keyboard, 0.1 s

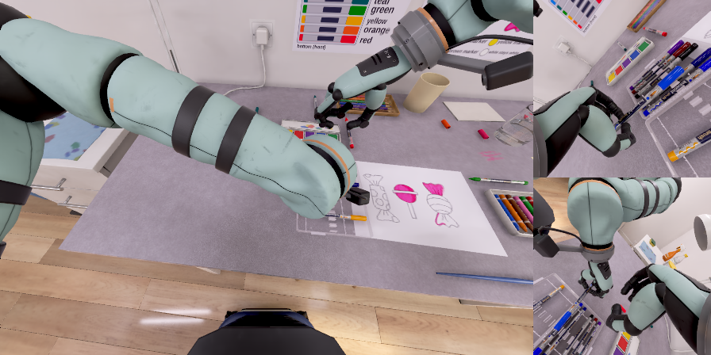R 119 204 232, 0 100 1, -100 0 4, 10, tips 15 23 91, 15 56 92, 6 37 63. L 58 339 206, -1 100 0, 2 0 -100, 0, tips 15 -29 90, 16 -45 91, 5 -37 52. Base. Head 0 33. Camera 386, 0 84 55, 100 0 0

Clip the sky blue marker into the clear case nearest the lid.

R> x1 B -1 -2 -1.9
